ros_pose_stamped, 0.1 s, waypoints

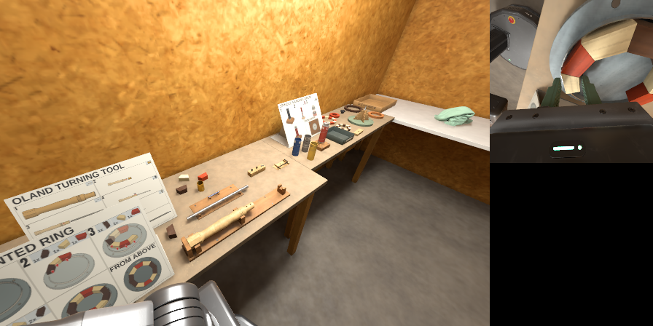R 307 514 50, 8 -35 -94, 82 56 -14, 35. Base. Camera -101 -50 689, 63 -49 -60, -61 -79 0
pose: {position: {x: 0.3069, y: 0.5145, z: 0.0497}, orientation: {x: 0.448, y: 0.876, z: -0.138, w: 0.114}}
gripper: {position: 0.0352}
base: {forward: 0.0000, left: 0.0000, turn_left: 0.000}

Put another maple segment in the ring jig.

pose: {position: {x: 0.3069, y: 0.5138, z: 0.0493}, orientation: {x: 0.444, y: 0.878, z: -0.136, w: 0.115}}
gripper: {position: 0.0437}
base: {forward: 0.0000, left: 0.0001, turn_left: 0.000}
